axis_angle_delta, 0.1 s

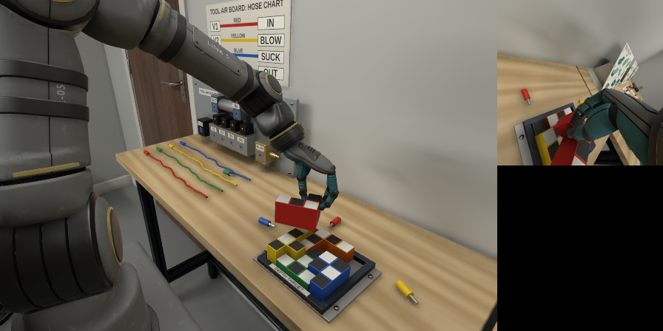R 449 -19 120, -2 0 -100, 44 -90 0, 20, tips 10 24 106, 18 55 107, 4 56 108. Base. Camera 67 -313 407, 56 72 -42, 78 -62 -3

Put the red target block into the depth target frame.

position: 1.4 -6.0 -0.2; rotation: 0.00 0.00 -1.00 17.5; gripper: 0.5; thumb: 0.2 2.5 -0.8; index: -0.1 -1.2 -0.3; middle: 0.0 -1.1 -0.4
base: 0.0 0.0 0.0
